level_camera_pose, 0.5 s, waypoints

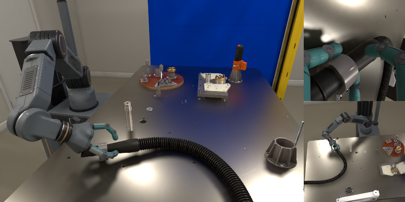R -153 424 536, 69 62 37, 72 -63 -30, 45, tips 0 -29 146, 22 15 145, -31 18 146. Camera 468, -2 44 90, 100 4 0
R462606384569562537572437470045t500500500i500500500m500500500

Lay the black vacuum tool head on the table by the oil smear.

R462593385569563536573438470100t500471501i527513502m481512501
